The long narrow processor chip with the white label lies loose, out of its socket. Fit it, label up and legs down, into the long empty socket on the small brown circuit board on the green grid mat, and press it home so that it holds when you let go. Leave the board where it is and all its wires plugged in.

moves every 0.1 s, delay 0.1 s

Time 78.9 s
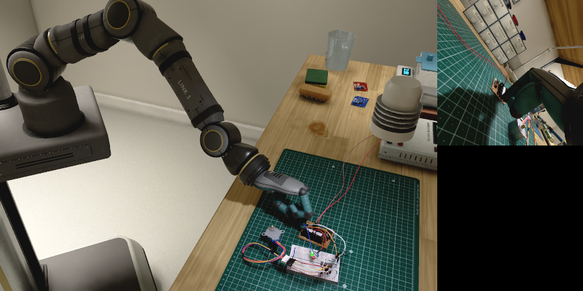C535 R536635374532585458575450457000t518537568i515540605m505537563e453566450

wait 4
R500499500
hold
R500499499
hold
R499499499
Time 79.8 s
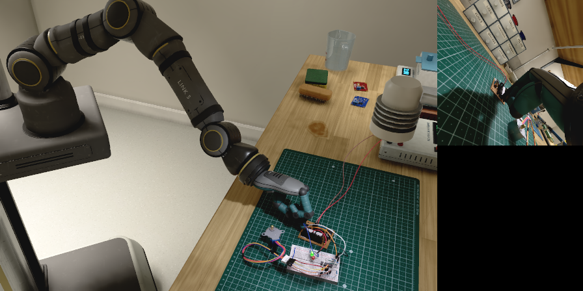C535 R536635374532585458575450457000t518537568i515540605m505537563e453566450

hold
hold
hold
R500500500
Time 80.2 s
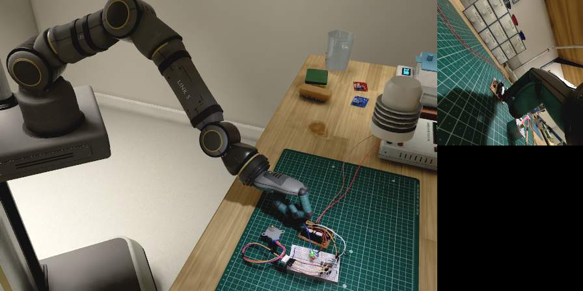C535 R535635374532585458575450457000t518537568i515540605m505537563e453566450

hold
hold
hold
hold
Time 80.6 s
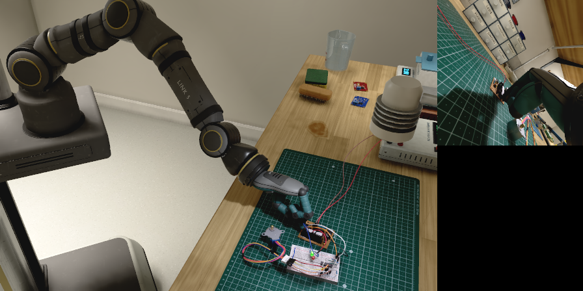C535 R535635374532585458575450457000t518537568i515540605m505537563e453566450

R500499500
R500498500
R500497500
R500497500
R501496500501500502500
